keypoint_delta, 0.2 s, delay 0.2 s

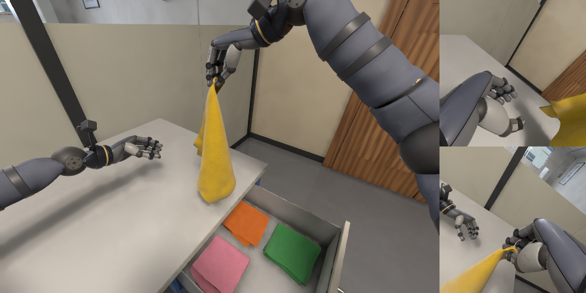R -7 114 453, -29 95 13, -75 -31 59, 0, tips 17 45 122, 28 56 126, 4 55 125, -12 49 122, -28 51 109. L -207 341 478, 90 41 17, 18 0 -98, 36, tips 15 -21 125, 21 -72 125, 4 -73 125, -12 -74 122, -28 -76 109. Base. Head 8 34. Camera 1303, 0 56 83, 100 0 0

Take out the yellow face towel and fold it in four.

R500500501499501498499501496t502526486i493482492m501491496r500500500l500500500 L500500500499500505501500496t500500500i500500500m500500500r500500500l500500500
